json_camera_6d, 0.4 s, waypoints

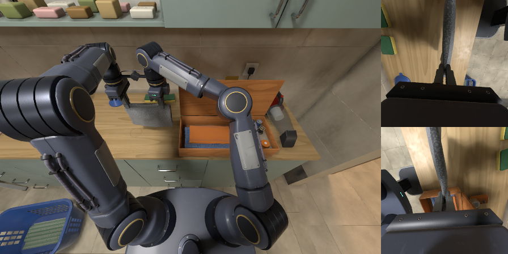R -132 -100 597, 0 61 79, 9 -79 60, 6. L -297 -104 599, 0 60 80, -2 80 -60, 5. Base. Head 0 53. Camera 651, 0 -61 -80
{"right": {"position": [-0.132, -0.100, 0.597], "rotation": [-0.996, -0.071, 0.054, 0.090, -0.792, 0.604], "gripper": 0.006}, "left": {"position": [-0.297, -0.104, 0.599], "rotation": [1.000, 0.018, -0.016, -0.024, 0.797, -0.604], "gripper": 0.005}, "base": [0.000, 0.000, 0.000], "head": [0.001, 0.919]}

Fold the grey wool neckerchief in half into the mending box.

{"right": {"position": [-0.096, -0.098, 0.560], "rotation": [-0.997, -0.057, 0.045, 0.072, -0.792, 0.606], "gripper": 0.004}, "left": {"position": [-0.261, -0.100, 0.560], "rotation": [1.000, -0.002, -0.002, 0.001, 0.795, -0.606], "gripper": 0.004}, "base": [0.000, 0.000, 0.000], "head": [0.002, 0.919]}
